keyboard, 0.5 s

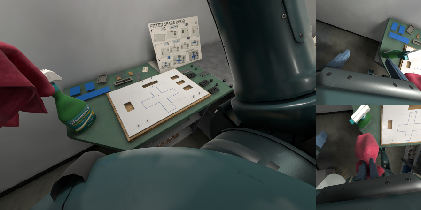R -233 29 128, 0 100 0, 75 -1 66, 8. L -448 108 80, -30 88 36, 78 1 63, 105. Base. Head -31 49. Camera 417, 0 76 65, 100 0 0

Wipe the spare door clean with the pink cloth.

R> x4 B -6 -86 3.4
